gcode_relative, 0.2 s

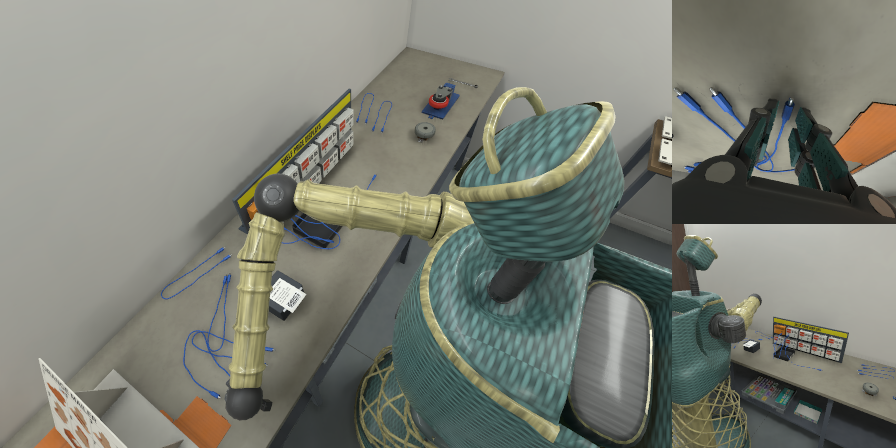R 529 326 830, 42 -8 -90, 20 98 0, 26. Base. Camera 147 337 1912, 33 -49 -81, -86 -51 -4

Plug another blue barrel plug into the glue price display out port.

G91 G1 X1.3 Y-0.1 Z10.7 A0.2 B1.0 C0.0 S33.8
